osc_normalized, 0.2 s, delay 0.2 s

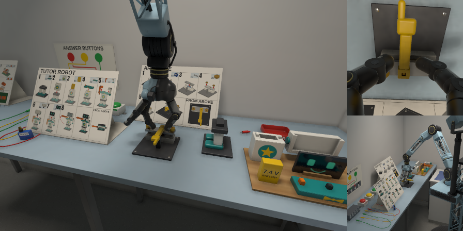R 673 -18 94, -1 2 -100, -31 95 2, 32, tips 0 -29 176, 30 117 163, 0 26 178, -30 117 163. Base. Camera 248 -341 369, 78 48 -41, 53 -85 0

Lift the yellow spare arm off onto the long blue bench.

[-0.005, -0.002, -0.033, 0.000, 0.000, 0.000, 0.58, 0.000, 0.000, 0.000, 0.000, 0.000, 0.000, 0.000, 0.000, 0.000, 0.000, 0.000, 0.000, 0.000, 0.000, 0.000]
